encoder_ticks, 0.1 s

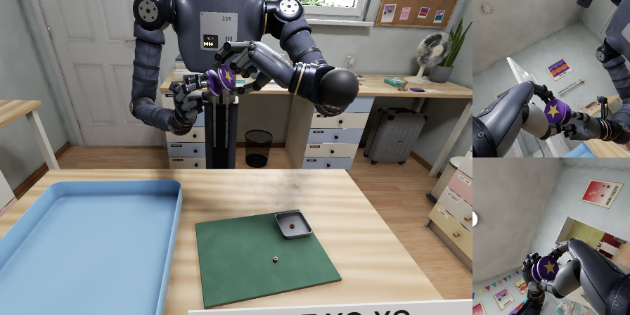R joints 7 14 -37 106 33 29 66, 484 9 351, 25 83 50, 78 -48 40, 48, tips 14 18 123, 23 82 128, 7 80 125, -10 43 56, -22 42 51. L joints 45 24 -27 81 133 -81 -66, 500 44 374, -25 -84 -49, 12 47 -87, 47, tips 16 -15 124, 24 -78 126, 7 -77 126, -10 -43 56, -22 -42 50. Torso joints 771. Base. Camera 1038 56 504, -85 2 -52, 0 100 4
2125,2206,1625,3253,2424,2380,2800,48,14,18,123,23,82,128,7,80,125,-10,43,56,-22,42,51,2566,2316,1742,2965,3566,1122,1295,47,16,-15,124,24,-78,126,7,-77,126,-10,-43,56,-22,-42,50,771,0,0,2048

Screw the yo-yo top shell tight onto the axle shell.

2120,2211,1628,3253,2417,2389,2793,34,16,51,113,23,78,128,6,53,115,-10,43,56,-22,42,51,2569,2322,1740,2971,3563,1124,1308,33,16,-25,123,23,-72,125,7,-72,125,-10,-43,56,-22,-42,50,771,0,0,2048
